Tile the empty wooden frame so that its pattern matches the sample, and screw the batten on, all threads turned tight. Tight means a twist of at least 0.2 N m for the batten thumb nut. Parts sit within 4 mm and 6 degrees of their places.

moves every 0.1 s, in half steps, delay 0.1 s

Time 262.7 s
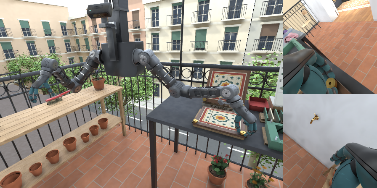C522 R341582461500600500454500411096t515488623i521606624m504606625r487607622e349593551 L630626407500600501460499592019t516469623i523435625m506434625r490458557e567590498

L503498499499600502500t499493498i500504499m500505498r500499500
L501498498499532502500t500497500i500502500m500502500
L500498500499450502500t500501500i500499500m500499500r500501500
L496500503499402502500t500502499i499496500m500496500r500501500
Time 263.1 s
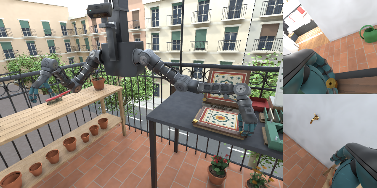C522 R342582461500600500454500411096t515488623i521606624m504606625r487607622e349593551 L630625407500600501501499600021t516470624i524435625m506434625r490457556e571585496

L497500501500392500500t500503500i499496500m500495500
L499500497498390499500t500503500m500497500e454544496
L500500496498386499500i500499500m500499500
L497502496500382500500t500502500r500500502
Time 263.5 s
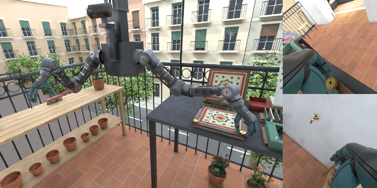C522 R341582461500600500454500411096t515488623i521606624m504606625r487607622e349593551 L630625407499600500432500573028t516473624i523431625m506429625r490458556e562595497

L498500495500378500500t500503500r500501505
L501500494501376498500t499503500i501499500r500501505
L503498495501376498500t499503500r500501506
L505498498503390499500t500502501r500500505
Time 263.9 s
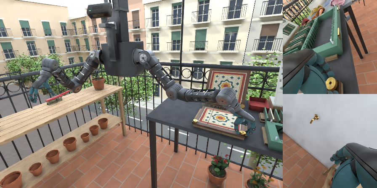C522 R341582461500600500454500411096t515488623i521606624m504606625r487607622e349593551 L630626406499600499400499496031t515476624i524430625m506429625r490459561e556591479

L504498502503432499500
L501500503503474499500m500499500
hold
Li500499501
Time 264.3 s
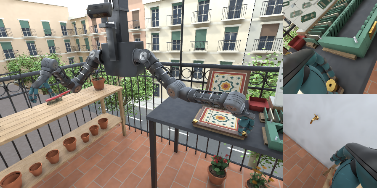C522 R341582461500600500454500411096t515488623i521606624m504606625r487607622e349593551 L630626406500600500410500456034t515478625i524429625m506429625r490459565e555584471

hold
Lt500498500i500501500m500501500
Lt500487500i500513500m500511500
L500500500m500511500
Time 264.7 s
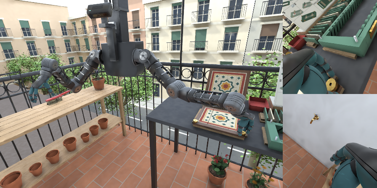C522 R341582461500600500454500411096t515488623i521606624m504606625r487607622e349593551 L630626406500600500410500456032t515476625i524430626m506429625r490459566e555584471

Lt500492500i499507500m500511500
Lt500496499i499503499m500501500
Lt500490497i499506498m500502498r500500499
Lt501484495i499508498m500505497r500500497
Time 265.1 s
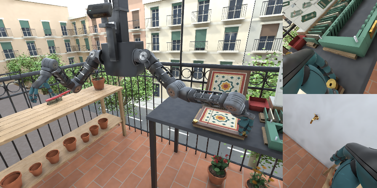C522 R341582461500600500454500411096t515488623i521606624m504606625r487607622e349593551 L630626406500600500410500456019t515471625i524438626m506436626r490459565e555584471

Lt501482494i498509497m500507497
L500500500t501484495i498509497r500500497
L498500499499528502500r500500497
L496500500499570502500e509554568
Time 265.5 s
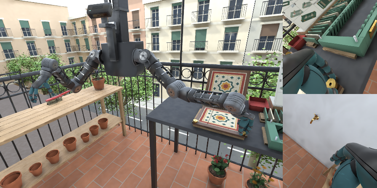C522 R341582461500600500454500411096t515488623i521606624m504606625r487607622e349593551 L630626406500600500407500462018t515470625i524438626m506436626r490459561e555585472

L495500502500604500500r500499497
L496500503500620500500
L496500503500622500500
L498500504499622502500m500508497r500499498
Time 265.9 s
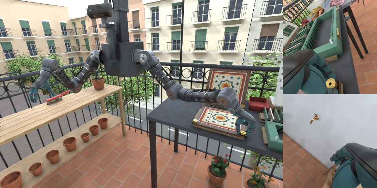C522 R341582461500600500454500411096t515488623i521606624m504606625r487607622e349594550 L630626407500600501408500539018t515469624i524437626m506435626r490458558e559595491

L498500504499618502500
L501500503499614502500
L501500503499610502500
L500500500501610503500
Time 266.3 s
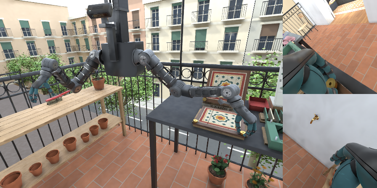C522 R341582461500600500454500411096t515488623i521606624m504606625r487607622e349594551 L630626407500600501465500594018t515469624i524437626m506435626r490457557e567590499

L501498498501606503500t501487496i499509497r500499499
L500498500499548502500t500494499i499504499m500503499
L499498502499464502500t500500499i500499500m500499500r500501500
L496500503500408500500t500501499i500496500m500496500r500501501
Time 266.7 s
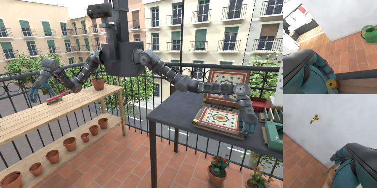C522 R341582461500600500454500411096t515488623i521606624m504606625r487607622e349594551 L630626407499600501496499600020t515471625i524437626m507435626r490457556e572585496

L497500501500392500500t501504500i500495500m500495500
L500500500498390499500t500508500i500490499m500493499r500501503e456546501
L499500497498386499500t500506500i499493499r500501505
L498500495500382500500i499497500m500499500r500501505
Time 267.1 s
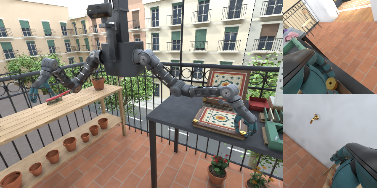C522 R341582461500600500454500411096t515488623i521606624m504606625r487607622e349593551 L629626407499600500420499560036t515477624i524427625m507426625r490459561e563594498

L498500495501380498500t500501500r500501505
L501498494501376498500i500501500m500502500r500501504
L504500497501376498500i500501500
L505500498503384499500t500496500i500505500m500505500r500500502
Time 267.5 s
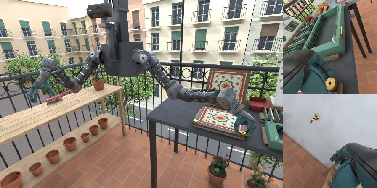C522 R341582461500600500454500411096t515488623i521606624m504606625r487607622e349593551 L630626406499600499402499479035t515478624i524428626m507428625r490460565e557591481

L504498500503424499500t500489500i500512500m500512500
L502496501503468499500t500489500i500513500m500512500
Lt500490500i500506499m500500499
L498504504t500498499m499503498
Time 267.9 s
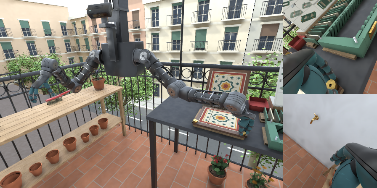C522 R341582461500600500454500411096t515488623i521606624m504606625r487607622e349593551 L630625406500600500410500456021t515472625i524438626m507435626r490460566e556583471

Lt500492497i499503498m499506497r500500499
Lt500488496i498508498m499510497r500500497
Lt501486496
L497502501500504500500r500500497
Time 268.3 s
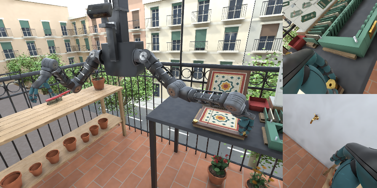C522 R341582461500600500454500411096t515488623i521606624m504606625r487607622e349593551 L630625406500600500410500456019t515471624i524438625m506436625r490460564e556583471

L496502500499542502500r500500497
L495502502499586502500e511560585
L494504503500614500500t500487496r500500497
L495502504502622501500
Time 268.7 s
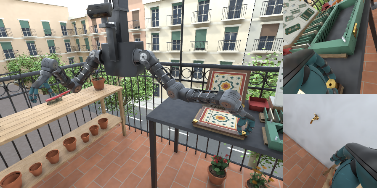C522 R341582461500600500454500411096t515488623i521606624m504606625r487607622e349593551 L630625406500600500400500505018t517470624i524438626m505436626r490460560e558592485

L497502505501624503500t498488496i499509497r500499497
L497502505499622502500
L500502504499618502500
L500502504499612502500r500499498
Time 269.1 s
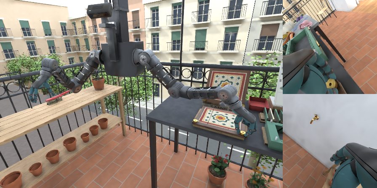C522 R341582461500600500454500411096t515488623i521606624m504606625r487607622e349593551 L630625407500600501447499585018t516470624i524438625m505436626r490459557e564593498

L501502503499610502500
L502502501499610502500
L502500501499590502500t499491498i499505498m501506498r500499500
L502500501499514502500t500497500i500501500m500501500r500500501
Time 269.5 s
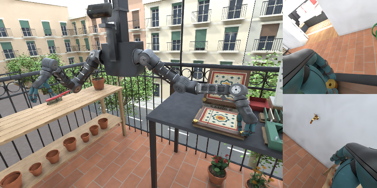C522 R341582461500600500454500411096t515488623i521606624m504606625r487607622e349593551 L630625407500600500509500600019t516471624i525438625m506436625r490457556e573582495

L501500503500438500500t500501500i500498500m500498500
L498502504500400500500t500502499i500496500m499496500
L499502502500394500500t500505500i500494500m500495500
L499500497500392500500t499505500i499492499m500494499r500502504
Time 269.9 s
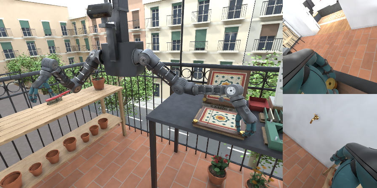C522 R341582461500600500454500411096t515488623i521606624m504606625r487607622e349593551 L630626407500600501453499588026t516473624i525433626m505431626r490458557e568591501

L500500496500388500500i499493500m501496500r500501505
L498500495498382499500t499502500i499497500m501499500r500501506
L498500495498378499500i499500500r500500505
L500500496501376498500i500502500
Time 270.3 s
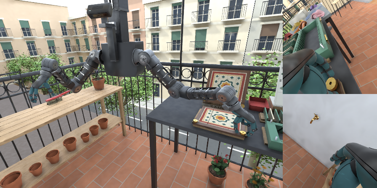C522 R341582461500600500454500411096t515488623i521606624m504606625r487607622e349593551 L629626407499600499403499526034t515477624i524428625m506428625r490459564e560594491

L505498496503376499500r500500502
L505496498503392499500t500492500i500507500m500509500
L504496502501436498500t500489500i500512500m500501500
Lt500489500i500512500
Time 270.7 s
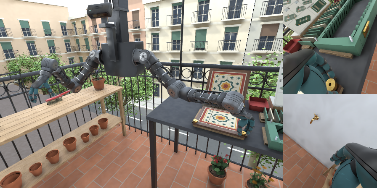C522 R341582461500600500454500411096t515488623i521606624m504606625r487607622e349593551 L630625406500600500410500457023t515472624i524435626m507433626r490459566e557584472

Lt500500499i500499499m500502499
Lt500495498i499499499m500507499r500500499
Lt500489496i498502498m499509498r500500497
L500502500502514501500
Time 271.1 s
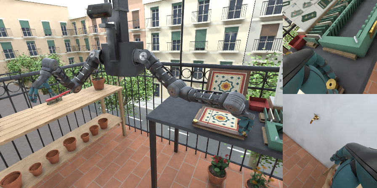C522 R341582461500600500454500411096t515488623i521606624m504606625r487607622e349593551 L630625406500600500410500457020t516471624i523436625m506436625r490459564e557583472

L497502501501556503500r500500497
L496502503501598503500t500489497i500504499m500505498r500500497
L495502504500618500500t500492498i500503499
L498502504500624500500t499491498i500504499r500499497e527532598
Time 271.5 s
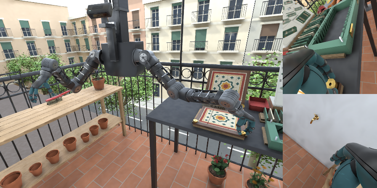C522 R341582461500600500454500411096t515488623i521606624m504606625r487607622e349593551 L630626406500600501401500512020t517470624i523435625m506435625r490459560e559593486

L498502504499622502500i499505499m500506498
L500500504499620502500t499489497i499507499m500507498r500499497
L500500504499616502500m500508498
L503500504499612502500
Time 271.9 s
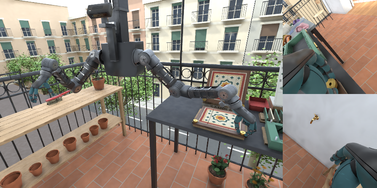C522 R341582461500600500454500411096t515488623i521606624m504606625r487607622e349593551 L630625407500600501443499582019t516469624i523436625m506435625r490458557e566592500

L504502502499610502500r500499499
L503502499499610502500
L503500499499570502500t499494499i500503499m500504499e522454460
L502500501499490502500t500499500i500499500m500499500r500501500e482518491
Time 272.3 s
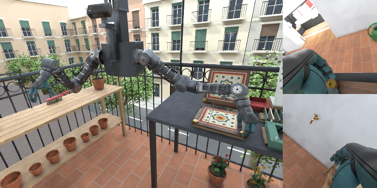C522 R341582461500600500454500411096t515488623i521606624m504606625r487607622e349593551 L630625407500600500508500600020t517471624i524436625m506436625r490457556e574581495

L498502504500422500500t499501500i500498500m500497500r500501501
L496502503500394500500t499503499i500496500m500495500
L498500499500390500500t499506500i500494500m500494500r500501502
L499500497500388500500i500494500r500501505e454536480
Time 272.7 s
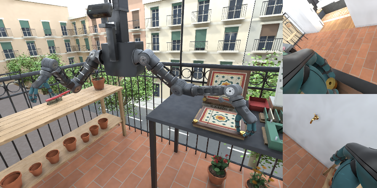C522 R341582461500600500454500411096t515488623i521606624m504606625r487607622e349594551 L630626407500600501447499585029t516474624i524431625m506430625r490458557e566592499

L500500496498384499500r500501506
L498500495498380499500i500499500r500501506
L498500495500376500500t499501500i500501500m500501500
L502500496501376498500r500500502
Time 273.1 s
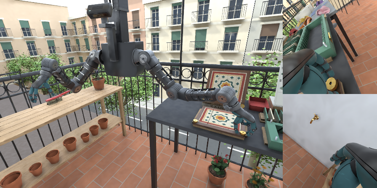C522 R341582461500600500454500411096t515488623i521606624m504606625r487607622e349593551 L629626407499600500402499517034t516477624i524428625m506428626r490460565e557595487

L505498496503378499500r500500501
L504498500503410499500r500500501
L504496502503456499500
hold
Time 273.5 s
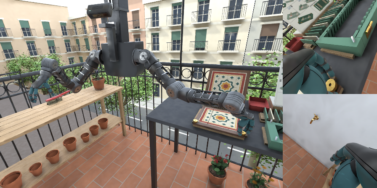C522 R341582461500600500454500411096t515488623i521606624m504606625r487607622e349594551 L630625406500600500410500457034t515477624i524429625m506429626r490460566e555584471

hold
L498502499500500500500
hold
Lt500493500i500507500m500508500
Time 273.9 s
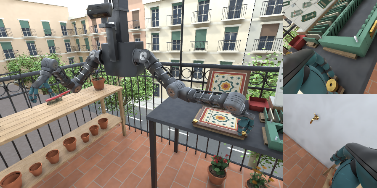C522 R341582461500600500454500411096t515488623i521606624m504606625r487607622e349594551 L630626406500600500410500456034t515477624i524429625m506429626r490460566e555584471

L498502499t500489500i500512500m500512500
L496502498499510502500t500489500i500512500m500512500
L495502497499550502500t500502500i500506500m500501499
L494504499499590502500t501496498i499501498m500504497e509562584
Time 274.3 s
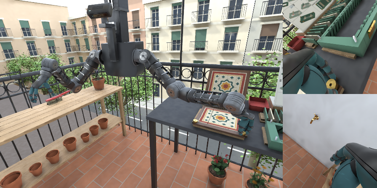C522 R342582461500600500454500411096t515488623i521606624m504606625r487607622e349594550 L630626406500600500403500477020t515472625i525438626m506435627r490460566e555587474

L493504501500614500500t501490497i499503498m500508496r500499498
L495500502500620500500t501486496i498507497m500509496r500500497
L496500503500622500500t500488497i498509498m500509497r500500497
L498500504499620502500t499489497r500500497
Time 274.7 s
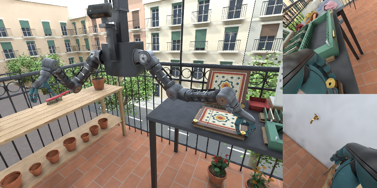C522 R341582461500600500454500411096t515488623i521606624m504606625r487607622e349594550 L630626407500600501412499548018t517469624i524437626m506436626r490460563e559596492

L498500504499616502500i499509497r500500497
L499500502499614502500t497489497r500500497
L497500501499612502500t495489497r500499497
L498498499499610502500t494490497
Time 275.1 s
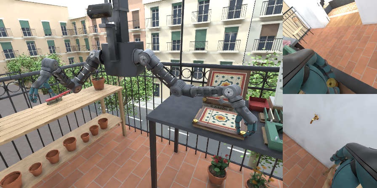C522 R341582461500600500454500411096t515488623i521606624m504606625r487607622e349594551 L630626407500600501473499596017t521469624i524437625m506437626r490459559e568589498

L498498499499558502500t496495499i499503500m500503499r500500499
L496498500499474502500t501500500i500499500m500499500r500501502
L494500503500414500500t500501500i500497500m500496500
L495502502498394499500t501503500i500495500m500495500
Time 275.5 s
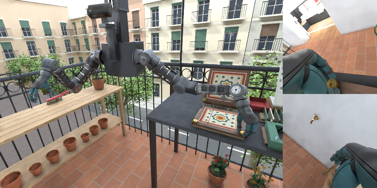C522 R341582461500600500454500411096t515488623i521606624m504606625r487607622e349594551 L630626407500600501471499596021t520471625i524435626m505434626r490460560e569589498

L496502498498390499500t499507500i499492500m501493500r500500502
L499500497498384499500t497505500m501494499r500500504
L500498496498380499500t496503500i500497500m501497500r500500504
L500498496501378498500r500500503
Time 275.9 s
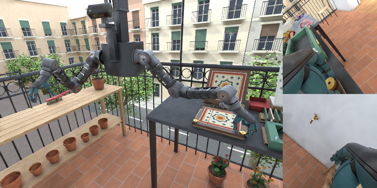C522 R341582461500600500454500411096t515488623i521606624m504606625r487607622e349594551 L629626407499600500407499536034t516477625i524428626m507428626r490460564e560595494

L502498496501378498500t498501500i500501500m500501500r500500502
L505498498501378498500
L507498499501394498500
L504498502503436499500m499503499
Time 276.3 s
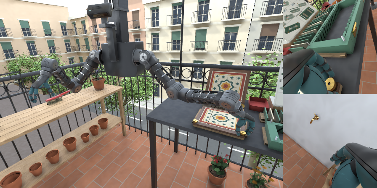C522 R341582461500600500454500411096t515488623i521606624m504606625r487607622e349594551 L630626405499600499406499466035t515478625i524429626m507427626r490460566e556586474

L500500504503476499500
hold
hold
L502498501t500491500i500509500m500508500
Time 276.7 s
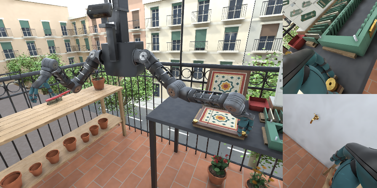C522 R341582461500600500454500411096t515488623i521606624m504606625r487607622e349594551 L630626406500600500410500456034t515478625i524429626m506429625r490460566e556584471

L501500503t500488500i500513500m500512500
L499500506500510500500t500488500i500512500m500512500
L500500504500526500500t500496498i500502499m500500499
L498504504500554500500t501487495i499504497m500502497r500500498
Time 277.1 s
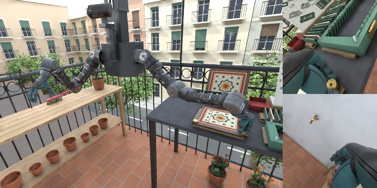C522 R341582461500600500454500411096t515488623i521606624m504606625r487607622e349594551 L630625407500600500407500464020t516472626i524437627m506437626r490460566e556586474

L498502504500572500500t501479492i498508496m500505496r500500497
L500500504500554500500i498510496r500500497
L502498501500524500500t497481494i498513496m500508497r500500497
Lr500500497
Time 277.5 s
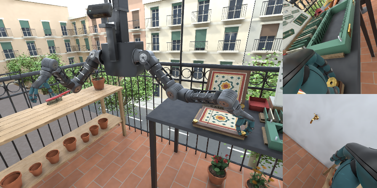C522 R341582461500600500454500411096t515488623i521606624m504606625r487607622e349594551 L630626407500600500400500498017t520469624i524436625m506438624r490460562e557593483

Lt494482494r500500497
hold
Lt493481493m500506498r500499497
hold
L502498501
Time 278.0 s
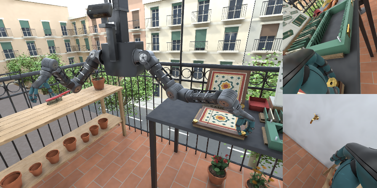C522 R341582461500600500454500411096t515488623i521606624m504606625r487607622e349594551 L630626407500600500400500498017t520469624i524436625m506438624r490459558e557593483

Lt493481493r500499499
hold
Lt492481493r500499499
hold
L502498501500526500500
L499498502502574501500t491481493
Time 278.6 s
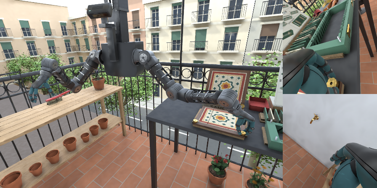C522 R341582461500600500454500411096t515488623i521606624m504606625r487607622e349594551 L630626407499600500400499504017t519469624i524436625m505438624r490457556e557593484

L498498504500608500500e526518578
L500500504500620500500
L502500505500618500500
L500498500499614502500t494483494i498515496r500499500
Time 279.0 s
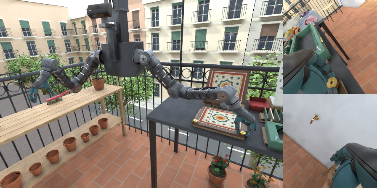C522 R342582461500600500454500411096t515488623i521606624m504606625r487607622e349593550 L631626408501600501439499579011t509463622i524433626m506441623r490457556e563594498

L496498495498602504500t500490497i499512497m500502499
L491500495498564504500t505501501i500504499m500498501r500501500
L491504500499516502500t507509503i500499500m500496502r500501500
L490506501499458502500t506510503i500496500m500494502
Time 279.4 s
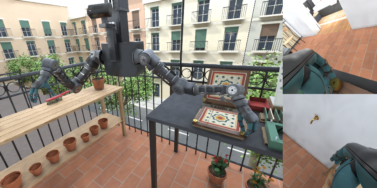C522 R342582461500600500454500411096t515488623i521606624m504606625r487607622e349593551 L631625407501600500470500596011t509463622i525434626m506441624r490458556e569589499

L489508503499416502500t505510502i500495500m500493501
L490508501499392502500t505512501i499492499m500490500r500501503
L495502497500384500500i499495499m500490500r500501505
L499498493500380500500i499499500m500494501r500501505
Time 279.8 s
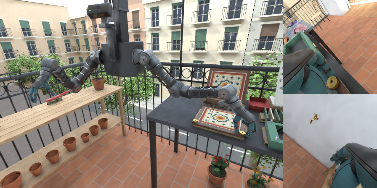C522 R341582462500600500454500411096t515488623i521606624m504606625r487607622e349593551 L629626408499600501417499556034t515477624i524426625m506429624r490459559e562595496

L501498494498376499500r500501506
L502500496499374497500r500501505
L504500497501376498500t500498501i500503500m500502500
L503496499502410496500t500489501i500513500m500512500r500500502
